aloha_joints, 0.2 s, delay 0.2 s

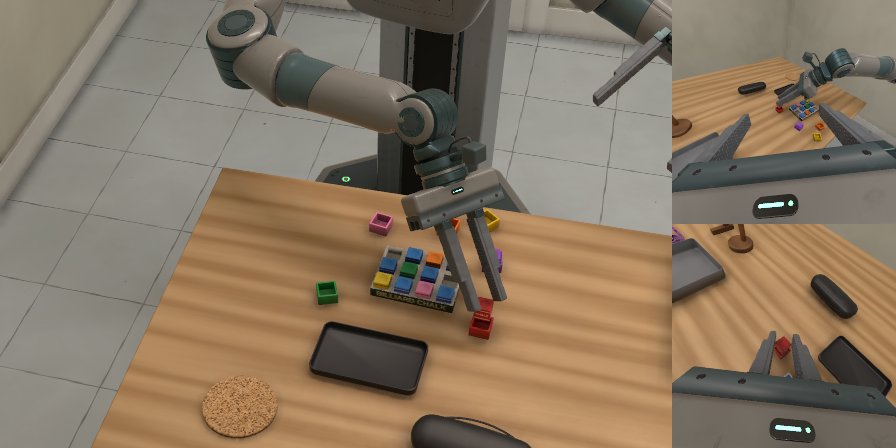R joints 82 -13 -81 69 -124 59 34, 681 352 69, 43 54 -72, 78 -62 0, 30. L joints -4 59 56 125 -79 84 5, 461 479 243, 76 -49 -43, -43 -87 22, 128. Torso joints 557. Camera 1700 605 1204, -65 -30 -69, -42 91 -1
[-0.067, 1.032, 0.970, 2.188, -1.372, 1.459, 0.088, 1.00, 1.436, -0.219, -1.410, 1.202, -2.160, 1.031, 0.585, 0.23, 0.557]

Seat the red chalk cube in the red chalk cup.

[-0.067, 1.031, 0.970, 2.187, -1.371, 1.460, 0.087, 1.00, 1.430, -0.219, -1.412, 1.204, -2.170, 1.027, 0.594, 0.20, 0.557]
